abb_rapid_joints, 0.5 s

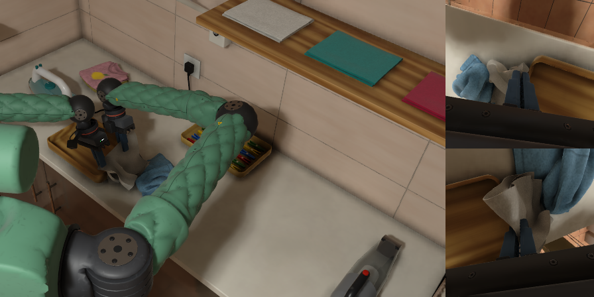R joints 91 27 -106 90 -83 91 97, 790 -94 97, -23 -21 -95, -54 -79 31, 4. L joints 82 31 -94 104 93 -70 37, 704 -37 98, -13 -27 -95, 54 78 -30, 2. Torso joints 787. Base. Camera -510 -412 1340, 73 -1 -68, 6 -99 8
T_ROB_R: MoveAbsJ [91.4,27.2,-106.4,89.8,-83.1,91.2,96.6], vmax, fine, tool0;
T_ROB_R: g_MoveTo 4.0;
T_ROB_L: MoveAbsJ [81.9,30.7,-94.3,104.3,92.8,-70.4,37.2], vmax, fine, tool0;
T_ROB_L: g_MoveTo 2.3;
Set_torso [787.5];
Set_base [0.0,0.0,0.0];

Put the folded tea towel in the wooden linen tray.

T_ROB_R: MoveAbsJ [91.0,25.6,-106.6,87.6,-83.1,91.6,96.2], vmax, fine, tool0;
T_ROB_R: g_MoveTo 5.7;
T_ROB_L: MoveAbsJ [81.2,31.5,-93.9,103.1,93.6,-70.5,34.8], vmax, fine, tool0;
T_ROB_L: g_MoveTo 4.3;
Set_base [0.1,-0.2,0.0];
